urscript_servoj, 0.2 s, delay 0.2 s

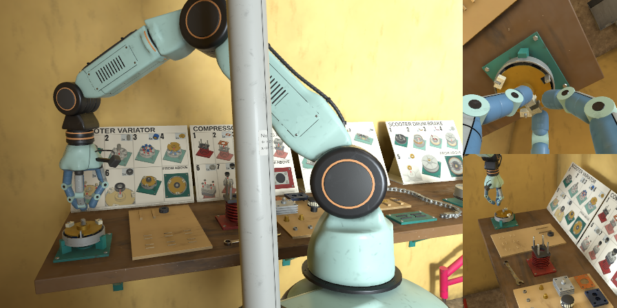R joints -47 32 82 -8 58 -58, 381 417 132, 2 1 -100, -32 95 1, 15, tips 0 -17 147, 9 6 144, -16 9 147. Torso joints 254. Base. Camera -444 421 411, 88 -42 -20, -43 -90 1
servoj([-0.8243, 0.5653, 1.4300, -0.1418, 1.0186, -1.0086])
rq_move(228)
set_thumb([0.000, -0.017, 0.147])
set_index([0.009, 0.006, 0.144])
set_middle([-0.016, 0.009, 0.147])
set_torso([0.254])
set_base([0.000, 0.000, 0.0000])

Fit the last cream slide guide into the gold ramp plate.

servoj([-0.8397, 0.6281, 1.4502, -0.1457, 0.9320, -0.9715])
rq_move(255)
set_thumb([0.000, -0.013, 0.145])
set_middle([-0.011, 0.003, 0.144])
